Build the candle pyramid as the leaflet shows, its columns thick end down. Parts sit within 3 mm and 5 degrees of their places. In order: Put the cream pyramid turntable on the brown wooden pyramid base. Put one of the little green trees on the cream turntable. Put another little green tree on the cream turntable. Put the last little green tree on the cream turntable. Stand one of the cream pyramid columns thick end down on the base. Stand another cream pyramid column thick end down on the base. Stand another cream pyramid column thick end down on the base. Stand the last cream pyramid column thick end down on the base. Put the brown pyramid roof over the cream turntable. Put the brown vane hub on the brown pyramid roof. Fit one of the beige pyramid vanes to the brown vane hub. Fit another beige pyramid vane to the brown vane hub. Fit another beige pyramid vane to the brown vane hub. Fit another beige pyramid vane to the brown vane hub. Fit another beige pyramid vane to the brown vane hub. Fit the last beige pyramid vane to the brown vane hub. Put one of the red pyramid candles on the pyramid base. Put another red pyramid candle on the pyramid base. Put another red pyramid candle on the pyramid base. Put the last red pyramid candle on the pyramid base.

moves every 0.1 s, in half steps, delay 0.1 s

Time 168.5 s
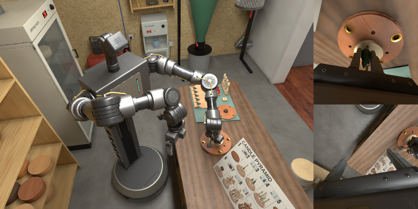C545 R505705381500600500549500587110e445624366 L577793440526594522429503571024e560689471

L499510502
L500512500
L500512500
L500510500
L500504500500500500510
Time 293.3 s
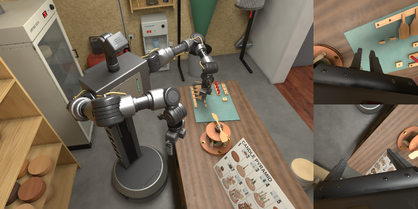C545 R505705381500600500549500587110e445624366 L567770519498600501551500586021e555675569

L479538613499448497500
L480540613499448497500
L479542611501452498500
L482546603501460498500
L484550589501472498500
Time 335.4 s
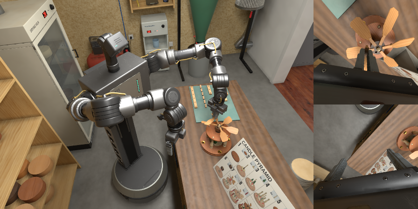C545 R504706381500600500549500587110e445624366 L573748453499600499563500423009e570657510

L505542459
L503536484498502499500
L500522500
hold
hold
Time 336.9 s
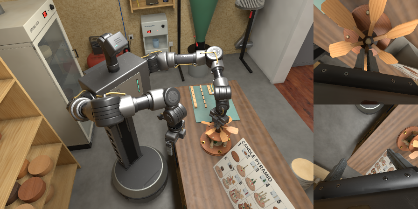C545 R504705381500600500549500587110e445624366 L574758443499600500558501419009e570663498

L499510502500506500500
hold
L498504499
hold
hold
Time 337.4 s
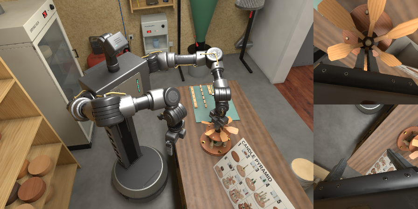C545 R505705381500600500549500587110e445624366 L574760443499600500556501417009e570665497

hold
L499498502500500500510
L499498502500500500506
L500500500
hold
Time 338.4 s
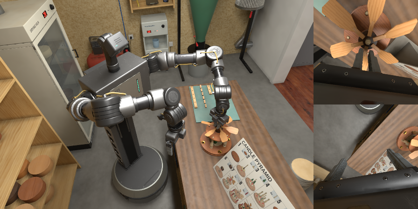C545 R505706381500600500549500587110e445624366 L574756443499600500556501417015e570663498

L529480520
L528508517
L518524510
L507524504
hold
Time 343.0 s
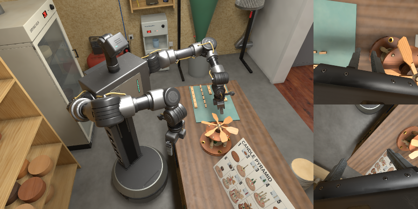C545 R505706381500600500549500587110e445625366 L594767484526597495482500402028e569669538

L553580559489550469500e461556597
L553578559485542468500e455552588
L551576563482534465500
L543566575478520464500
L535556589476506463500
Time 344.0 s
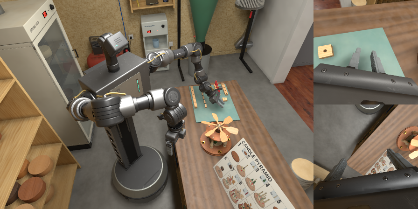C545 R505705381500600500549500587110e445625366 L611794527570565469459501409028e552690571

L486476617492464479500
L482474616493464481500
L480472615495464482500
L482472608497468484500
L483474591498472487500
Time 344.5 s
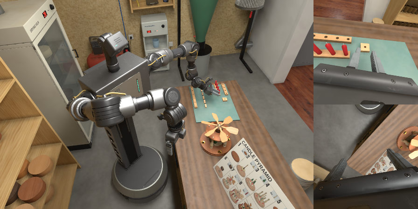C545 R505705381500600500549500587110e445624366 L607787556586550490488501401028e547690576

L489484566499480491500
L496494539500486494500
L501500517
hold
hold
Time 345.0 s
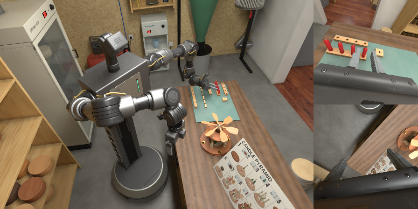C545 R505705381500600500549500587110e445624366 L606785569589545501501500400028e546691578

hold
L509508499
L519518500
L528526498
L528528498e503522490
L528526498e500520494
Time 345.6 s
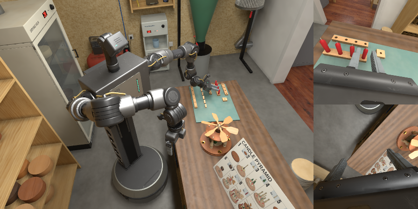C545 R505705381500600500549500587110e445624366 L610788568589545501501500400028e547693576

L523522501e500520494
L517516499e503516490
L510512501
L508506501
hold
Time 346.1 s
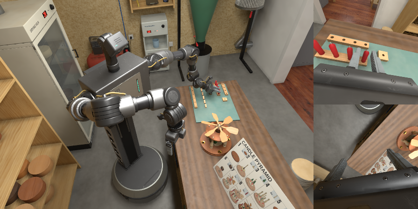C545 R505705381500600500549500587110e445624366 L614793569589545501501500400028e547698574

hold
hold
L500500500500500500472
hold
hold
hold
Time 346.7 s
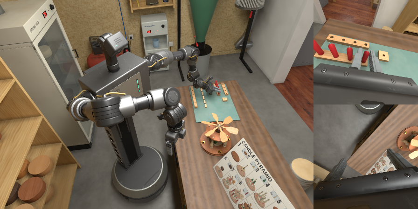C545 R505705381500600500549500587110e445625366 L615793569589545501501500400014e548698574

hold
hold
L498494499
L498484499
L500476500
L500474500
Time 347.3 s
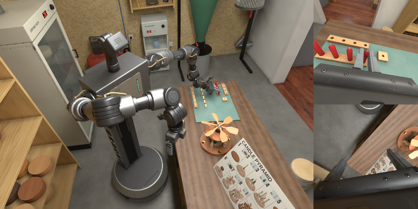C545 R505705381500600500549500587110e445625366 L615792568589545501501500400013e547697574

L500480500
hold
hold
hold
hold
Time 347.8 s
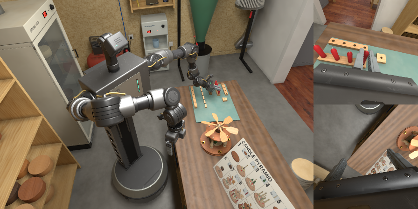C545 R505705381500600500549500587110e445625366 L615789568589545501501500400013e547694576

L493482489500502500500
L484466472500506500500
L470466438500516500500
L456480408500528500500
L447494389498536499500
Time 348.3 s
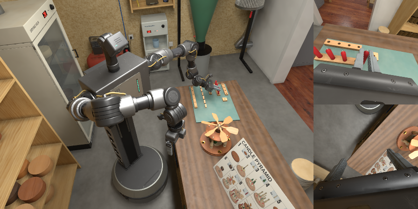C545 R504705381500600500549500587110e445625366 L611784560589546495494501400013e546690578

L446502388498540499500
L446508386500542500500
L444510386501542498500
L442510385501542498500e511528478
L442510387500540500500
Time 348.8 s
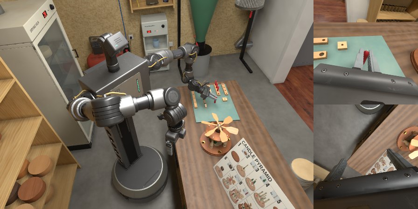C545 R505705381500600500549500587110e445625366 L597785532582545466461501408013e547694576

L442508385500532500500
L441510389500524500500
L441508389
L443508389
L445510390
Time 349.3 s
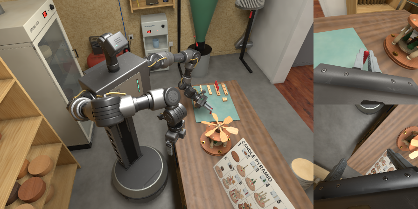C545 R505705381500600500549500587110e445624366 L583787504573546450443502418013e549703569

L449510391e491580455
L456508389498502499500e481582460
L468508391e477578461
L500504408e489550463
L527502429
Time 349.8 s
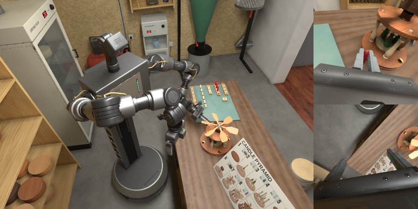C545 R504705381500600500549500587110e445625366 L572789477573545449442501418013e547722558

L540500454
L534500471
L519500487
L508498496
hold
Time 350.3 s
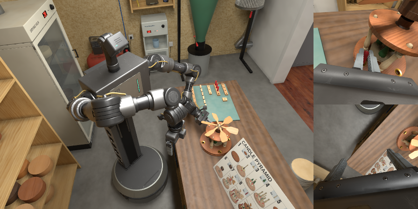C545 R505706381500600500549500587110e445624366 L579789468573545449442501418013e549724552

hold
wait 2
L500500500
L500502500
L500508500
L500510500
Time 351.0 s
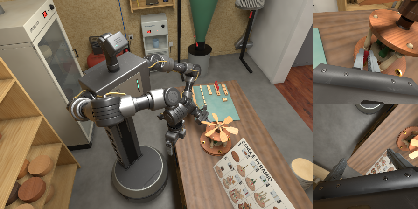C545 R505705381500600500549500587110e445624366 L580789468573545449442501418013e549724552

hold
hold
L499500502
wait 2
L498502499
L500502500502498501500
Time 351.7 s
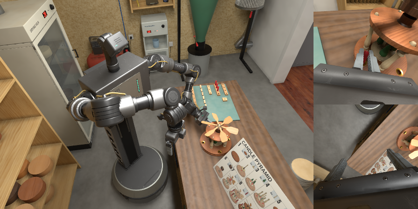C545 R504705381500600500549500587110e445624366 L580790468573545448442501419013e549724552

L500504500
L500508500
L499512502
L499514502
L499512502
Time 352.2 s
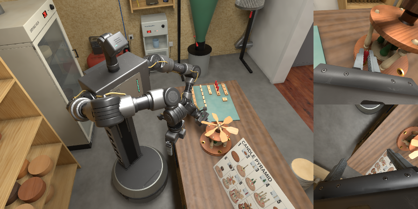C545 R504705381500600500549500587110e445624366 L580792468573545449443501418013e549725551

hold
L499502502500500500511
hold
hold
hold
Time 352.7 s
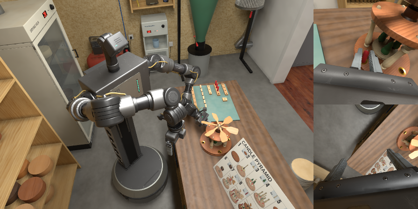C545 R504705381500600500549500587110e445624366 L580794468573545449442501418024e548726551

hold
hold
hold
L489500507
L476498517500500500504
L463494536
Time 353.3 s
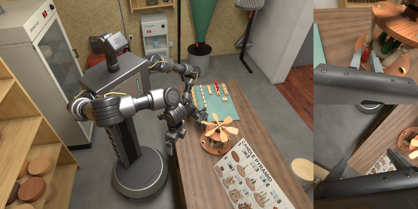C545 R505705381500600500549500587110e445624366 L578794469573545449443501418024e548726551

L460488552
L477474577
L499458594
L520448601499500497500
L530446602497500497500
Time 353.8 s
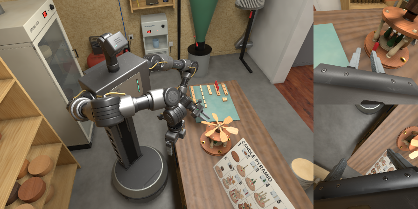C545 R504705381500600500549500587110e445624366 L573787486573545449443501418028e545720562

L535444600497500497500
L535444600499500497500
L535442600497500495500
L535442600
L537444602497494497500
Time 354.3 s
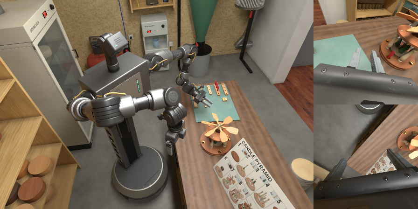C545 R504705381500600500549500587110e445624366 L582773511575542448443501418028e545696577

L537446600499486497500
L537448602499476497500
L540450605499468496500
L540456610497462495500
L540466610497460495500
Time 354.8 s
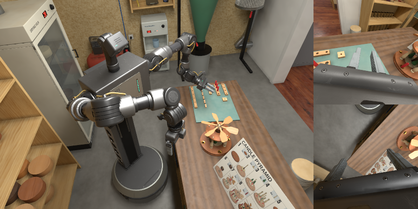C545 R504705381500600500549500587110e445624366 L592760537583539461458501409028e543677583

L539480613499460496500
L539494613499458496500
L537518608499458496500
L533542601499458497500
L526572584501460498500
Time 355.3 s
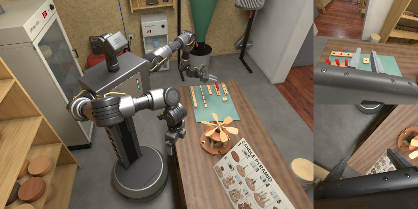C545 R504705381500600500549500587110e445624366 L601758565593536491491500400028e542674583

L520592563501462498500
L511602539501468498500
L503594522501476498500e509586473
L501574509502486501500
L504548499
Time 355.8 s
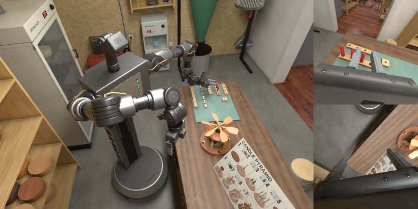C545 R505705381500600500549500587110e445624366 L605780578593534515517499401028e544693580

L502526501
hold
hold
hold
L508508501
L518518502
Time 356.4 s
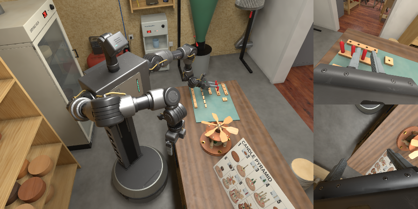C545 R504705381500600500549500587110e445624366 L606784578592534517518500402028e544698577

L524526504
L526528504
L526526504
L524522504500498500500
L518516502
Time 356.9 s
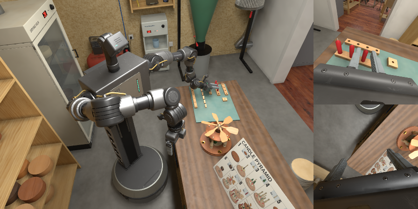C545 R505705381500600500549500587110e445624366 L612790579592534517518500402028e544702575

L512510502
L506506502
L502504501
hold
hold
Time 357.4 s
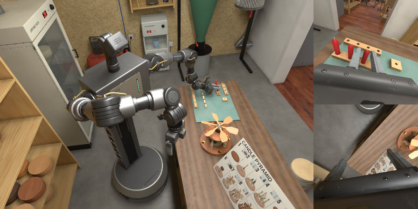C545 R505705381500600500549500587110e445624366 L615793579592534517518500402028e544705574

hold
L500500500500500500472
hold
hold
hold
hold
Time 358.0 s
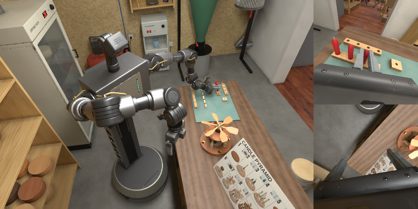C545 R505705381500600500549500587110e445624366 L615793579592534517519500402012e544705574

hold
L498494499
L498484499
L500476500
L500474500
L500480500
hold
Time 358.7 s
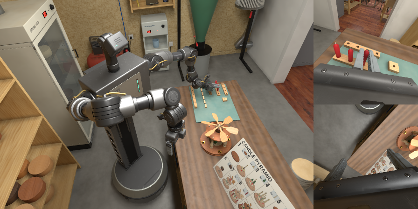C545 R505705381500600500549500587110e445624366 L615789579592534518519500402012e545701575

hold
L500500500
hold
L498494499
L499476497500502500500
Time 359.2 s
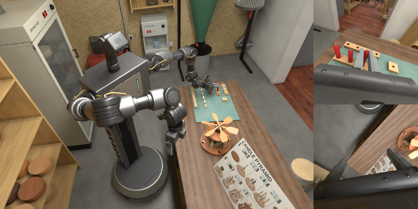C545 R505705381500600500549500587110e445624366 L615788579592534517518500402012e545700576

L497454495500504500500
L496424486500514500500
L491404476500524500500
L483402461500534500500
L475414446499540497500
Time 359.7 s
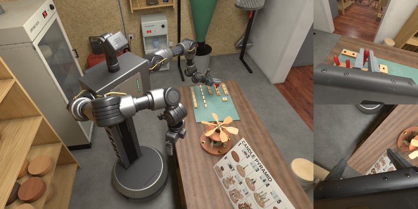C545 R505705381500600500549500587110e445624366 L613772576593535508508500400012e544688580

L469432431499542497500
L465446419498542499500
L459464411500542500500
L455476406500542500500
L453490405500542500500
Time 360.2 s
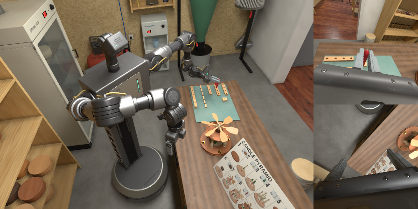C545 R505705381500600500549500587110e445624366 L605758557591535476474500403012e542675584

L451500404498542499500
L451508404498542499500
L451516404498542499500
L451520404500544500500
L450524406500542500500
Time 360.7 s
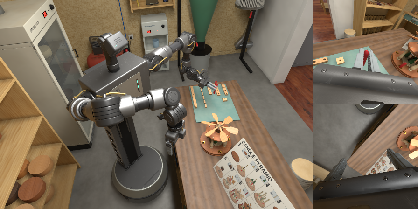C545 R505705381500600500549500587110e445624366 L593759534577534446443500418012e542676583

L448528406500542500500
L445532404500540500500
L445536403500532500500
L443538398499524502500
L445538396
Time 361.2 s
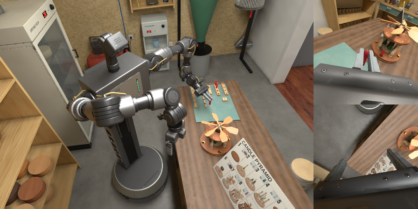C545 R505705381500600500549500587110e445624366 L580767510557534425420501440012e544684581

L447538397500506500500e512574468
L446540399
L448538399
L448538401
L448538401
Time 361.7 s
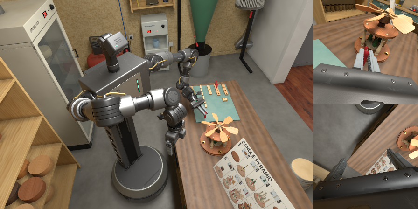C545 R505705381500600500549500587110e445625366 L567777485554534423418500443012e546703573

L448538399
L449538397e493594429
L457536398
L468532395
L493524403
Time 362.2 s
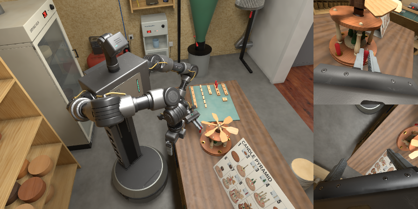C545 R504705381500600500549500587110e445625366 L555786460554534423418500443012e545726557

L516512419
L525504441
L522500463
L514500483
L504500495
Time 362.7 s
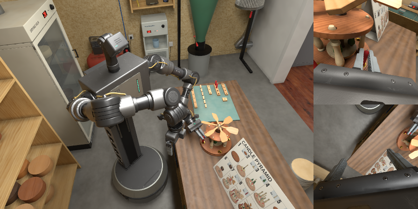C545 R505705381500600500549500587110e445625366 L558789443554534423418500443012e545734545

hold
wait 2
L501502503
L501506503
L500508500
L498510499
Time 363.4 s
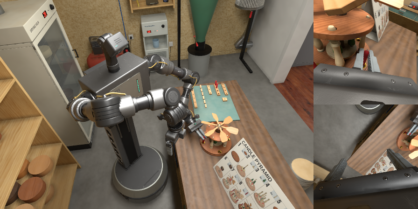C545 R505705381500600500549500587110e445625366 L559789443554534423418500443012e546734544

L500506500
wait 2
L499500502
hold
L497502501
hold
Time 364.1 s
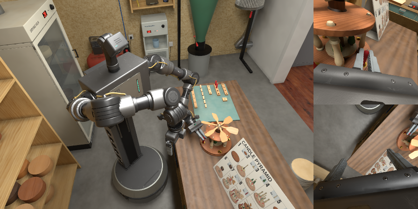C545 R504705381500600500549500587110e445625366 L559790443554534423418500443012e545734544

L500506500
L500508500
L500510500
L500512500
L500512500
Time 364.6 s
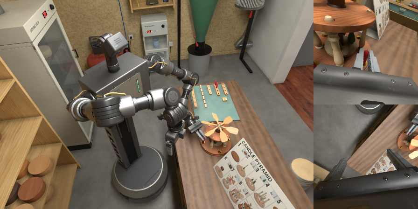C545 R504705381500600500549500587110e445625366 L559792443554534423418500443012e545735544

hold
L500502500500500500512
hold
hold
hold
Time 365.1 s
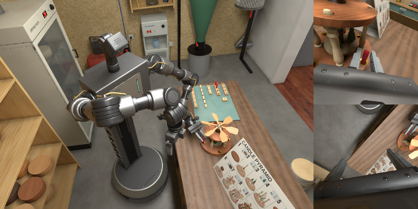C545 R505705381500600500549500587110e445625366 L559794443554534423418500443024e544736543

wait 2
L492498512e501496503
L483500528500500500504
L471500550
L468498567
L484490589
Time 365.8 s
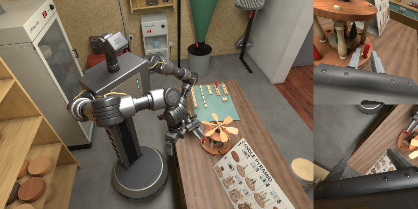C545 R505706381500600500549500587110e445625366 L555793450554534423418500443028e544735546

L506486605
L528482608498498499500
L544482604496500499500
L554478599e513428550
L563476598497500497500
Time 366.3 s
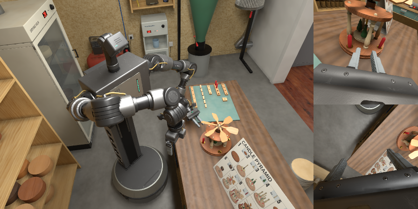C545 R505705381500600500549500587110e445625366 L559790475554533422418500443028e543724562

L566476595
L571478592499500497500
L572478588499500497500
L575476587
L578476586496494499500
